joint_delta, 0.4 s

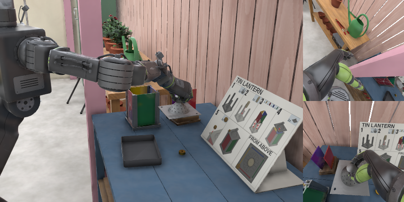R joints 82 81 -95 108 49 -39 99, 530 -386 980, 36 44 -82, 78 -63 0, 18, tips 14 29 124, 24 63 125, 5 62 125, -10 43 56, -22 42 51. L joints -14 50 59 137 92 -90 86, 327 323 1132, 31 -83 -46, -79 -50 36, 96, tips 15 12 123, 21 -106 124, 4 -106 125, -13 -107 122, -28 -104 102. Torso joints 444. Base. Camera -404 -1237 1427, 63 69 -34, 74 -67 0

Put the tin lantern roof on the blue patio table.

R414447431443274582714486t503521493i498489497m500492497r500500500l501499500 L502504502499503499503500 T498 B500500500
